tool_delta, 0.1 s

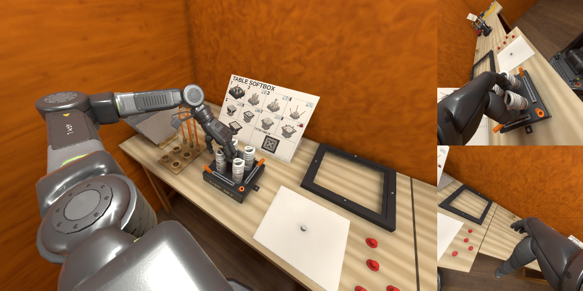R 456 188 -4, 0 100 0, 72 0 69, 96, tips 15 -12 123, 21 106 124, 4 106 125, -13 107 122, -28 104 102. L -8 450 425, 0 100 3, -85 -1 52, 49, tips 15 -15 124, 23 -78 125, 6 -79 125, -10 -40 65, -21 -40 59. Base. Head 46 42. Camera 1400, -2 69 72, 100 2 0

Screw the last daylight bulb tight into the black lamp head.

R500500500 L500497499500500449500t500499500i500501500m500500500r500500500l500501501 B500500500
